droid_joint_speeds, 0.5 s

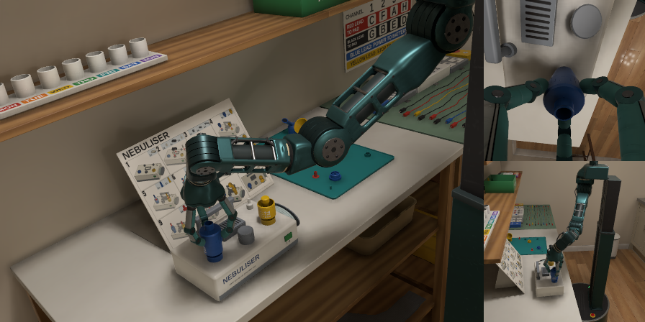R joints -79 50 58 -41 -103 -103, 254 522 151, 0 0 -100, -99 17 0, 46, tips 0 -32 152, 26 15 152, -27 16 152. Torso joints 711. Base. Camera -641 886 827, 78 -41 -47, -52 -84 -13

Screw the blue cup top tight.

[0.00, 0.00, 0.00, -0.01, -0.02, 0.04, 0.64, 0.000, -0.019, 0.003, 0.019, 0.012, 0.004, -0.020, 0.012, 0.004, 0.000, 0.000, 0.000, 0.000]
